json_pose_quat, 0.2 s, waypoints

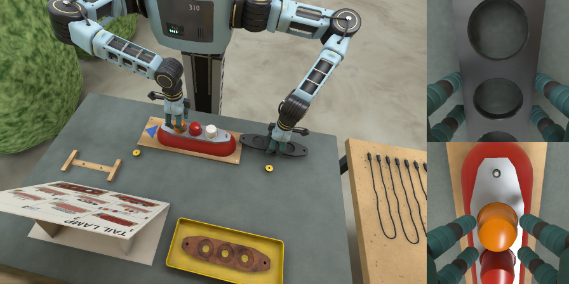R 387 33 939, 0 0 -100, -100 -1 0, 40, tips 18 -28 131, 19 28 131, -19 28 131, -19 -28 131. L 347 406 849, 0 -4 -100, 100 2 0, 61, tips 18 39 131, 19 -38 131, -19 -38 131, -19 39 131. Base. Camera 834 261 1570, -52 -11 -85, -23 97 1
{"right": {"position": [0.387, 0.033, 0.939], "rotation": [0.001, 0.711, -0.703, 0.001], "gripper": 0.040, "thumb": [0.018, -0.028, 0.131], "index": [0.019, 0.028, 0.131], "middle": [-0.019, 0.028, 0.131], "ring": [-0.019, -0.028, 0.131]}, "left": {"position": [0.347, 0.406, 0.849], "rotation": [0.015, 0.700, 0.714, -0.017], "gripper": 0.061, "thumb": [0.018, 0.039, 0.131], "index": [0.019, -0.038, 0.131], "middle": [-0.019, -0.038, 0.131], "ring": [-0.019, 0.039, 0.131]}, "base": [0.000, 0.000, 0.000]}

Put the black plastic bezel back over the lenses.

{"right": {"position": [0.399, 0.019, 0.972], "index": [0.019, 0.029, 0.131], "ring": [-0.019, -0.029, 0.131]}, "left": {"position": [0.349, 0.390, 0.900], "rotation": [0.013, 0.700, 0.714, -0.015], "gripper": 0.046, "thumb": [0.018, 0.030, 0.130], "index": [0.019, -0.023, 0.130], "middle": [-0.019, -0.023, 0.129], "ring": [-0.019, 0.023, 0.129]}}
